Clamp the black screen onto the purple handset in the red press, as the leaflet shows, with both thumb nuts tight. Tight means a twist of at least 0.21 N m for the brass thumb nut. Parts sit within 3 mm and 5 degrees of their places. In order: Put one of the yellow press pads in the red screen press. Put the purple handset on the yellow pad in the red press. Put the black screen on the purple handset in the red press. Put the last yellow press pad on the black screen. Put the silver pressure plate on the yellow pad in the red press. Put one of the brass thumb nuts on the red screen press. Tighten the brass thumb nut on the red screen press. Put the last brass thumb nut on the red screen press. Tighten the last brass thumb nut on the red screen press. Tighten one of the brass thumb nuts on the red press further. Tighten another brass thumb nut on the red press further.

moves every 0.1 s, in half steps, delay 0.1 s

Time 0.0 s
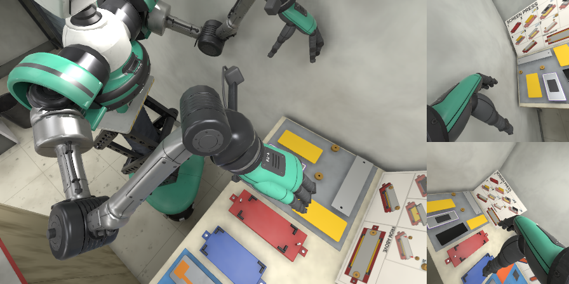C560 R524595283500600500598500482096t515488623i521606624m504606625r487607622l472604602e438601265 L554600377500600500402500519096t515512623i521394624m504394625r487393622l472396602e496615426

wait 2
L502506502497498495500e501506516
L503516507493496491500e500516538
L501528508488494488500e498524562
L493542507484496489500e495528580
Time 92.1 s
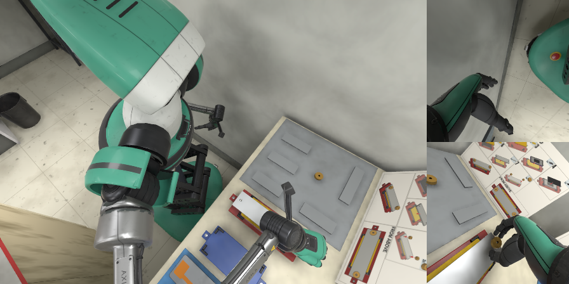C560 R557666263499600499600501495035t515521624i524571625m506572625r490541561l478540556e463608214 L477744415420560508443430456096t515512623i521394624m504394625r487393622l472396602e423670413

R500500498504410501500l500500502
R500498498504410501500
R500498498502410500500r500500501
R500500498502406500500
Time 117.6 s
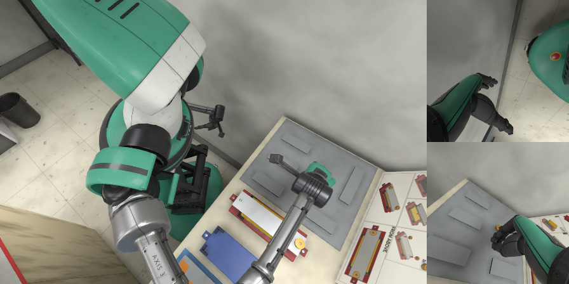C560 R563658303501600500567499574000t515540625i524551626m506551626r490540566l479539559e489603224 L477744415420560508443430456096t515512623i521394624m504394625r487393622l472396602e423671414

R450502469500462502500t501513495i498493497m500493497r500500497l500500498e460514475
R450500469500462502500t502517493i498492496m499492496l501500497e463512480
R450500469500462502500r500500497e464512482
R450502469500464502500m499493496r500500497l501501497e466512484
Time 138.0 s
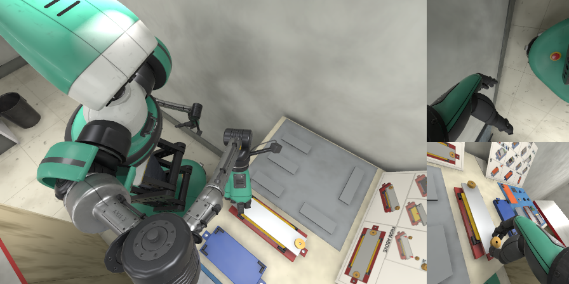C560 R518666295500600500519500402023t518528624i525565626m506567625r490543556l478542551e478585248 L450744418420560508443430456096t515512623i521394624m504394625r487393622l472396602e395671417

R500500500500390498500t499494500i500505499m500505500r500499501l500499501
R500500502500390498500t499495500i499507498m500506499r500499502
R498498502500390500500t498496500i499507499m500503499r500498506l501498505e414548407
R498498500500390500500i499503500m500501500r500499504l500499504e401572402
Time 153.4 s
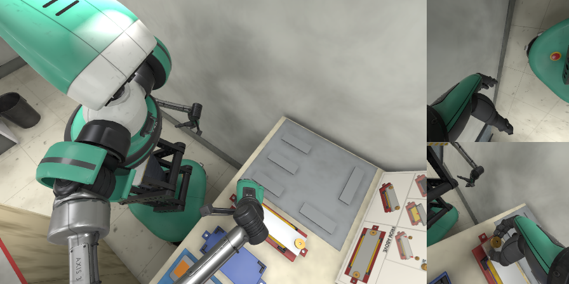C560 R518666294500600500496500600036t515522624i524572625m506573626r490540566l479539559e456607224 L450744418420560508443430456096t515512623i521394624m504394625r487393622l472396602e395670417

R500500502502390502500
R500498500500392502500e584496559
R500498500500392502500e579492564
R500498500498390500500e570482566
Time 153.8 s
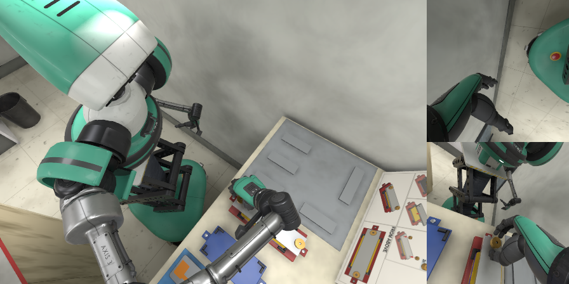C560 R518666294500600501428500569036t515522624i524572625m506573626r490540566l479539559e472606234 L450744418420560508443430456096t515512623i521394624m504394625r487393622l472396602e395670417

R500500502498390502500
R500498500498414502500
R500500500498456502500e524494528
hold
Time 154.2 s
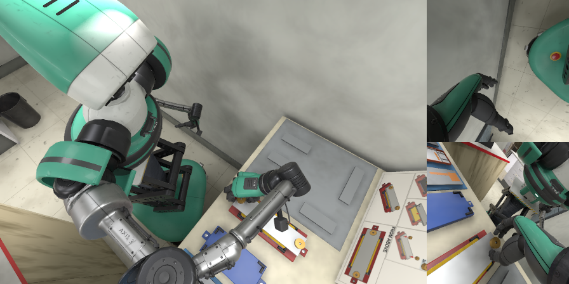C560 R518666294500600501400499510036t515522624i524572625m506573626r490540566l479539559e481605244 L450744419420560508443430456096t515512623i521394624m504394625r487393622l472396602e395670417

hold
hold
hold
R500498500500502500500t500503500i500498500m500497500
R500498500500508500500t500505500i500493500m500495500
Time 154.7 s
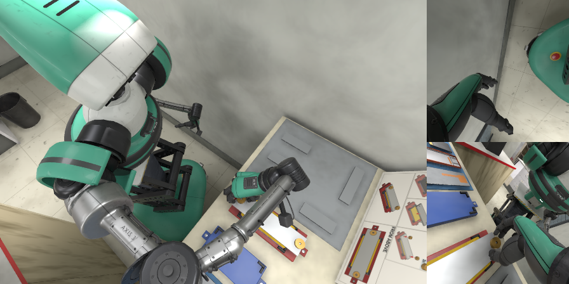C560 R518666294499600500400499508036t515522624i524572625m506572626r490540566l479539559e481604244 L450744418420560508443430456096t515512623i521394624m504394625r487393622l472396602e395670417

R500500500500518500500t500505500i500491500m500495500
R500500500500532500500t500504500i500496500m500494500
R500500500500552500500t500504500i500496500m500494500
R498500500500574498500t500504499i499498500m500498499e462498459
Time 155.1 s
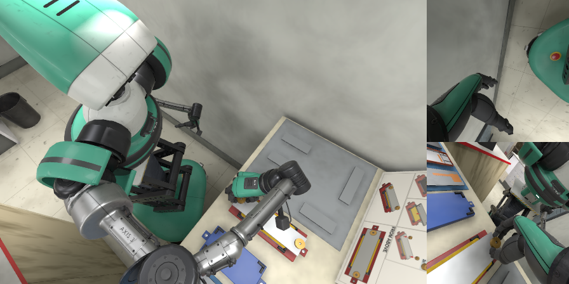C560 R518666294499600500403499525024t515527625i524565625m506566626r490540566l479539559e478605241 L450744418420560508443430456096t515512623i521394624m504394625r487393622l472396602e395670417

R498500500500592498500t501513496i499493498m500495497r500501498l500501498
R498498498500604500500t503523492i498489496m500491495r500500497l501500497
R498500500500610500500t504525491i498487495m500489495r500500497l501501497e421504438
R498498500500612500500t504525491r500500497l501501497
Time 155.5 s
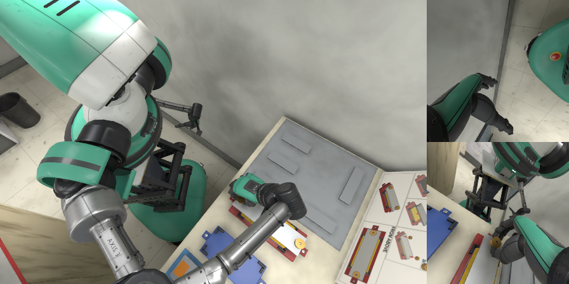C560 R518666294500600499439500579020t514529624i524564625m506564624r490540564l479539557e466606230 L450744418420560508443430456096t515512623i521394624m504394625r487393622l472396602e395670417

R498498500500612498500m499489496r500500497
R500498500502610498500t505524491i498488496r500500497l500500498e414498457
R500498502502606498500t505522492m499490496r500500497l500500498
R500498502500602498500t504520493i498489496m500491496l500500498
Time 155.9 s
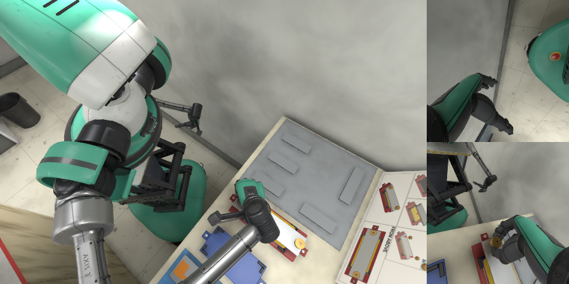C560 R518666294499600500513500599019t515530624i524564625m506564624r490540560l479540554e449605221 L450744418420560508443430456096t515512623i521394624m504394625r487393622l472396602e395670417

R500498502500596498500t503519494i498489497m500492497r500501497l500501498
R500500502500590498500m500493497
R498500502500588500500t503518494i498490497l500501499
R500500502500590500500r500501499l500501499
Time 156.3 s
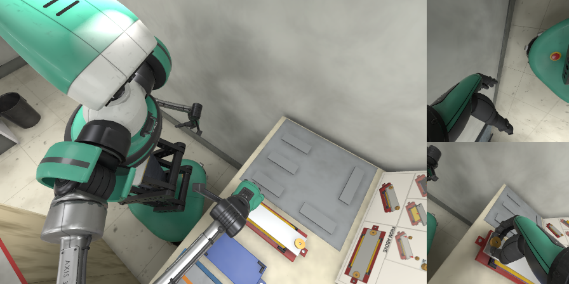C560 R517666294500600500571500570019t515529624i524563625m506564624r490541557l479541552e441606218 L450744418420560508443430456096t515512623i521394624m504394625r487393622l472396602e395670417

R500500500498592500500t503517495m500493498
R500500500498598500500t504518495r499501499
R502500500498606500500t504519494r499501499
R502500500498610500500t503518494
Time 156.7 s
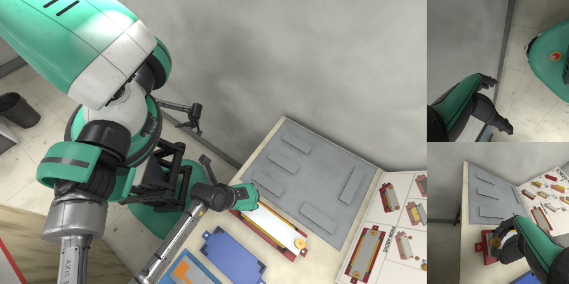C560 R517666294500600501599500511020t515529624i524564625m506564625r490542556l478542551e448604221 L450744418420560508443430456096t515512623i521394624m504394625r487393622l472396602e395670417

R502500500498612500500
R502500500498612500500
R502500500496612501500e607488579
R502500500496612501500e592472582
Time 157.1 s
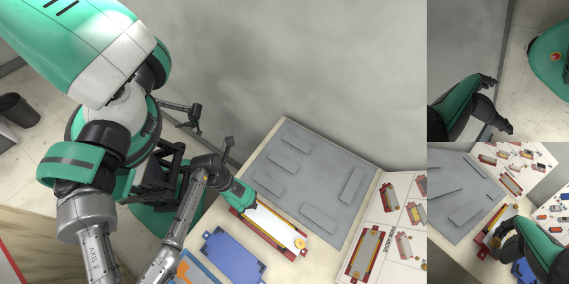C560 R517666294501600502578500437020t515529624i523564625m506564625r490542556l478542551e469601233 L450744418420560508443430456096t515512623i521394624m504394625r487393622l472396602e395670417

R502500502497612504500e575448587
R500500500497612504500e554430590 Le500500498
R500498500498608502500e539434584
R500498500498576502500e521458554
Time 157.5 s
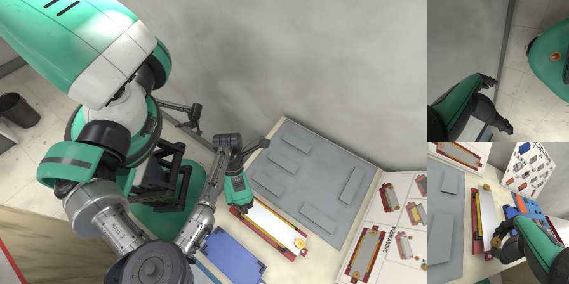C560 R518666294501600501510501401020t514529624i523563625m506564625r490542556l478542551e481589250 L450744418420560508443430456096t515512623i521394624m504394625r487393622l472396602e395670417

R500498500500534502500
R500498500500508502500
hold
Rt504515495i499492497m500494497r500501500
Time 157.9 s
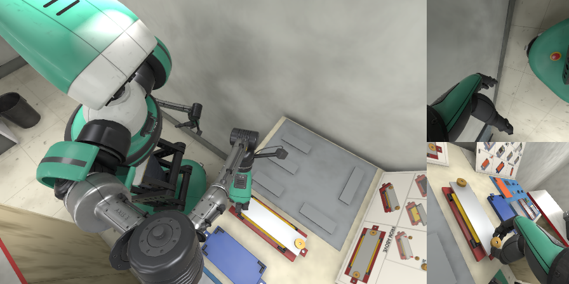C560 R518666294500600500486500401020t514529624i524564625m506564625r490542556l478542551e482587253 L450744418420560508443430456096t515512623i521394624m504394625r487393622l472396602e395670417

R500498500500488500500t502506499i499496499m500497499
R500498500500470500500t500499500i500501500m500501500r500499500
R500498500500440500500r500499500
R500500500500412500500t499499500i500501500m500502500e467486464
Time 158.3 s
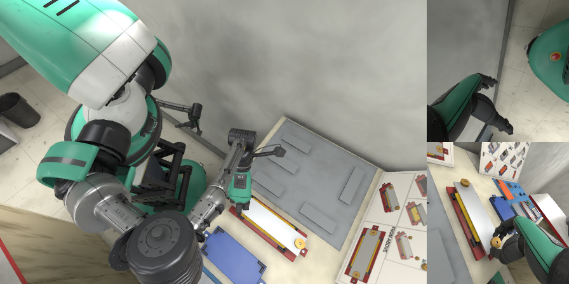C560 R518666294500600500500500400022t515528624i524565625m506565625r490542556l478542551e480586251 L450744418420560508443430456096t515512623i521394624m504394625r487393622l472396602e395670417

R500500500500396500500t499498500i500502500m500502500
R498500500500392500500t499496500i500504500m500504500e441492440
R498500500500392500500t500494500i500506500m500505500r500498503l500499501
R498500500500392500500t501496500r500499506l501498505e417530415
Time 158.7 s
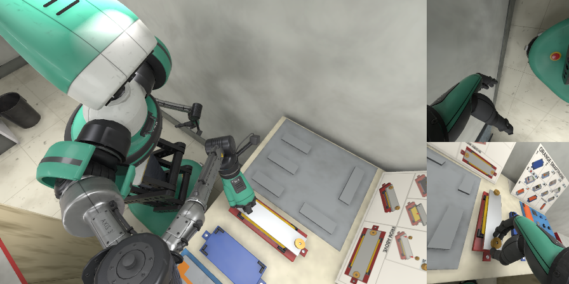C560 R518666295500600500567500426029t514525624i524568625m506569625r490542556l478542551e469585239 L450744418420560508443430456096t515512623i521394624m504394625r487393622l472396602e395670417

R498500500500392500500m501502500r500499505l500498504e404566405
R498500500502392500500m501501500l501498504e395580412
R498500498502394500500r500500502l501498503e398580430
R500500498502398498500r500500502
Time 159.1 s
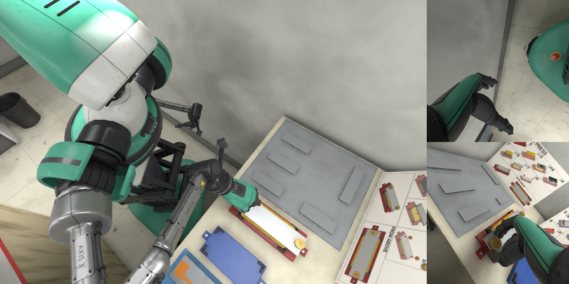C560 R518666295499600500600501493035t515522624i524572625m506572625r490540562l478539556e450599222 L450744418420560508443430456096t515512623i521394624m504394625r487393622l472396602e395670417

R499502496502404498500r500500502l500500502
R498502498502410500500r500500502
R500500498502416500500r500500502
R502498498502416500500r500500502l500501501
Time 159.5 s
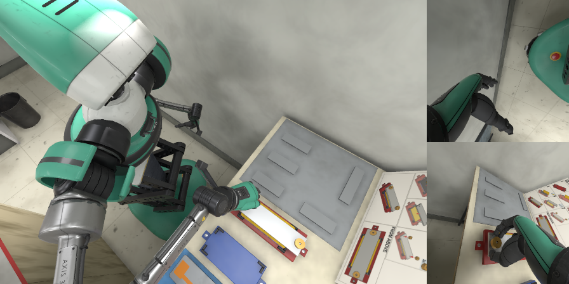C560 R517666295500600499583501556036t515521624i524572625m507572625r490540564l478538558e441604219 L450744418420560508443430456096t515512623i521394624m504394625r487393622l472396602e395670417

R502498498504416501500
R500500500504414501500
R500500500502406502500
R500500500502398502500e571498526
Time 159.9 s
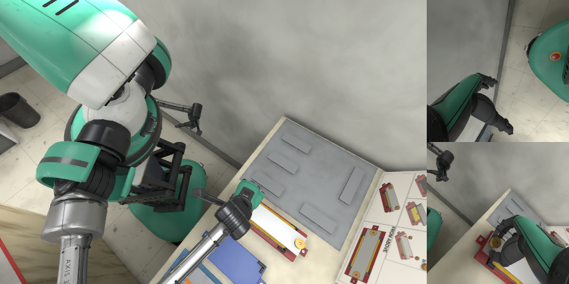C560 R517666294500600500536500593036t515521624i524572625m507572625r490540566l478539559e447605220 L450744418420560508443430456096t515512623i521394624m504394625r487393622l472396602e395670417

R502498502502394500500
R502498502502392500500e588496545
R500498500500390502500
R500500500500390502500
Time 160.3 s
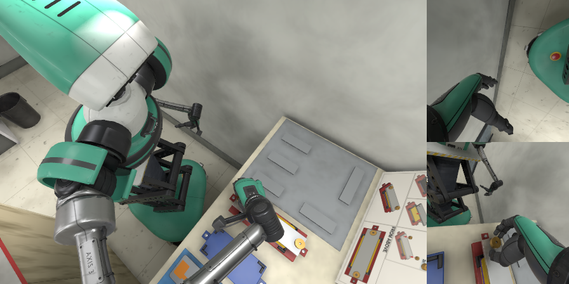C560 R518666294501600500463500593036t515521624i524572625m507572625r490540566l478539559e464604228 L450744418420560508443430456096t515512623i521394624m504394625r487393622l472396602e395671417

R500500500500390502500e577496561
R500500502498392502500
R500498502498392502500e560492563
R500500500498406502500
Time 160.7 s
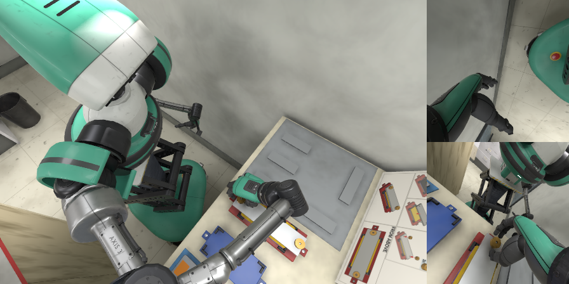C560 R518666294500600501409500541036t515521624i524572625m507572625r490540566l478539559e478604240 L450744418420560508443430456096t515512623i521394624m504394625r487393622l472396602e395671417

R500498500498446502500
hold
R498500498498498500500
R500500498
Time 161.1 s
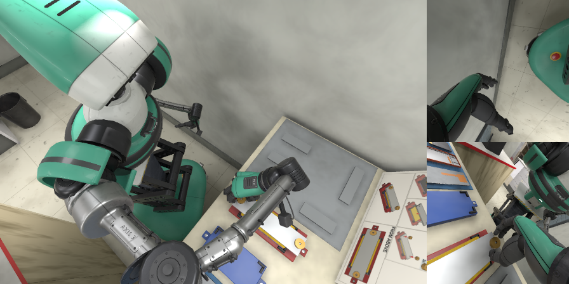C560 R518666294500600501400500508036t515521624i524572625m507572625r490540566l478539559e481604244 L450744418420560508443430456096t515512623i521394624m504394625r487393622l472396602e395671417

hold
hold
R500500502500504500500t500501500i500499500m500499500
R500500500500508500500t500506500i500494500m500493500
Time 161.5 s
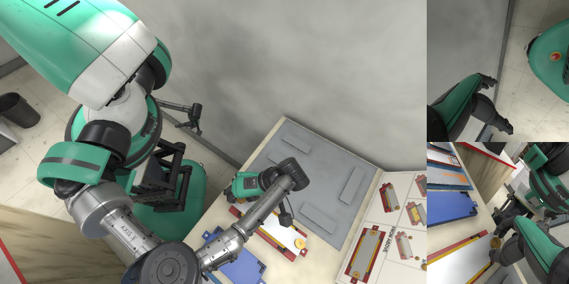C560 R518666294500600500400500508036t515521624i524572625m507572625r490540566l478539559e481604244 L450744418420560508443430456096t515512623i521394624m504394625r487393622l472396602e395671417

R498498500500518500500t500502500i500498500m500498500
R498498500500532500500t501509499i500496500m500496499r500500499l501500499e488496486
R498500500500554500500t500500501m500498500r501500500l501500500
R500500500500574500500i500496500m500496500r500500501
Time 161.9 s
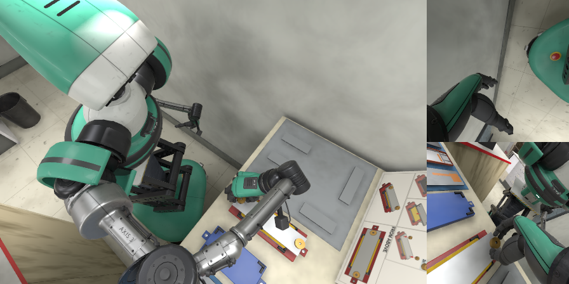C560 R518666294500600500403500525026t515527624i524568625m507568625r490540566l479539559e478604241 L450744418420560508443430456096t515512623i521394624m504394625r487393622l472396602e395671417

R498500500500592500500t500497500i500496500m500496500r500500501l500500501e448500449
R498500500500604500500t501508498m500498499r499500500
R500498498500610498500t502521494i499492498m499493497r500500497l500500498
R500500498502612498500t503532489i498487495m499487494e415502441
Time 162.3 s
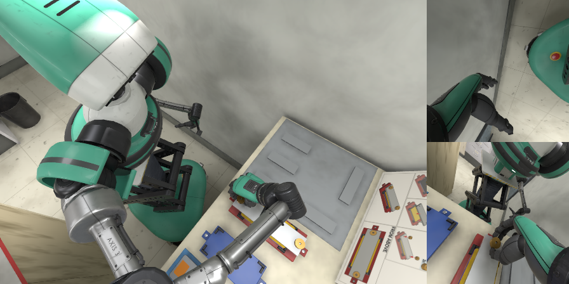C560 R517666294500600499439500579023t515526624i524564625m507565625r490540566l479539559e466604230 L450744418420560508443430456096t515512623i521394624m504394625r487393622l472396602e395670417

R500498500502612498500t504532488i498486495m499485494r500500497l501500497
R500498502502610498500t504529489i498485495r500500497l501501497
R500498502500604498500t504527490i497486495r500500497
R500498502500600500500t504524491i497488496m500488495r500500497l500500498e435496475
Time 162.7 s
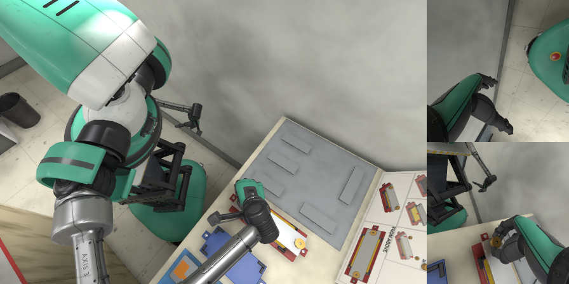C560 R518666294500600500513500599019t514530624i525563625m506564624r490540562l479540556e449605221 L450744418420560508443430456096t515512623i521394624m504394625r487393622l472396602e395670417

R500500502502594500500t504521493i498490497m500490496r500500497l500500498
R500500502502588498500t504519494i498491497m500491497l500500498
R500500502500586500500t504518494m500492497r500501497l500501498
R500500502500590502500t504517495i498492497l500501498e498516498 Le498500500
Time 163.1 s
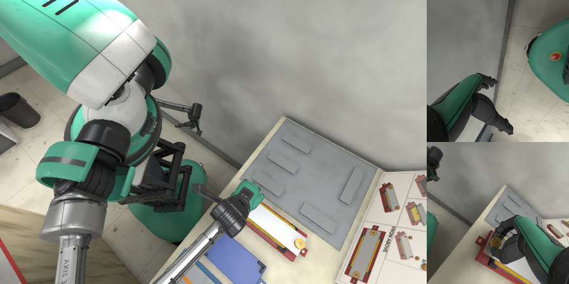C560 R517666294500600500570500571019t514529624i524563625m506564625r490540559l479540553e441604218 L450744418420560508443430456096t515512623i521394624m504394625r487393622l472396602e395670416

R502500500500592500500t503516496i499492498m500492497
R500500500498598500500t504517495r500501499l500501499
R500500500498606500500
R502500500498612500500t503516495r499501499
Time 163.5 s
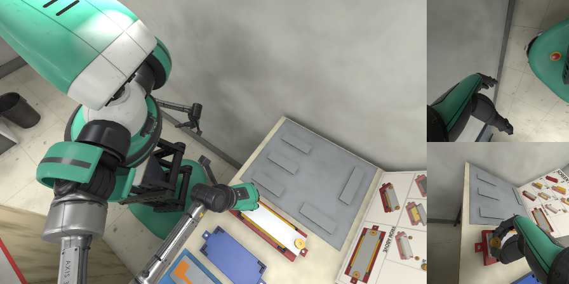C560 R517666294500600501599500513020t514529624i524564625m506564625r490541557l478541551e448605220 L450744418420560508443430456096t515512623i521394624m504394625r487393622l472396602e395670416

R502500500498612500500e610474555
R502500500498612502500
R502500500498612502500e605482576
R500500500497612504500e593480585
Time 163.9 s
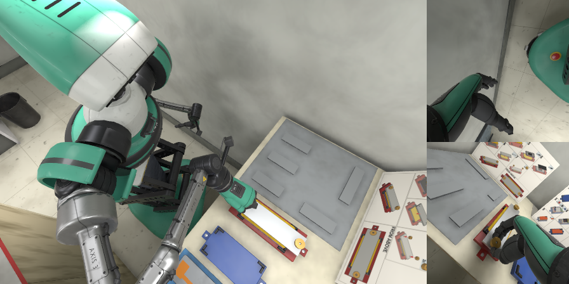C560 R518666295501600502579500439020t514529624i524563625m506564625r490542556l478542551e469601232 L450744418420560508443430456096t515512623i521394624m504394625r487393622l472396602e395671416

R500500502497612504500e577452588
R500500502497612504500e560434591 Le500500500
R500498500497612504500e541432584
R500498502498582502500e525460557
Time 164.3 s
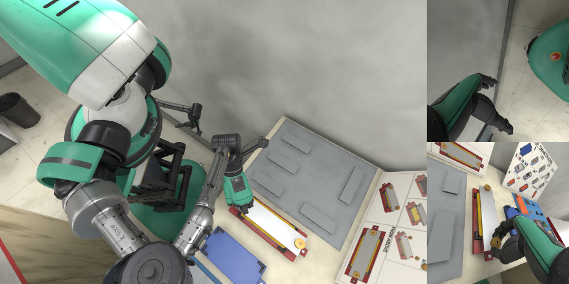C560 R518666294501600501513501401020t514529624i524563625m506564625r490542556l478542551e481590249 L450744418420560508443430456096t515512623i521394624m504394625r487393622l472396602e395670416

R500498502498538502500t505516495r500501499
hold
hold
R500500502500486502500t504515496i498493497
